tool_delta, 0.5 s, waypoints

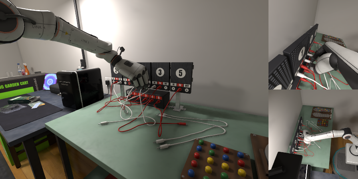R 40 194 699, 30 91 30, 80 -7 -60, 0, tips 30 55 177, 29 77 178, 9 62 104, -14 58 93, -30 56 83. Base. Camera 1097, -2 28 96, 100 6 0

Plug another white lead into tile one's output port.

R506498500500501499501t503515495i500488495m500500500l500500500 B499500501
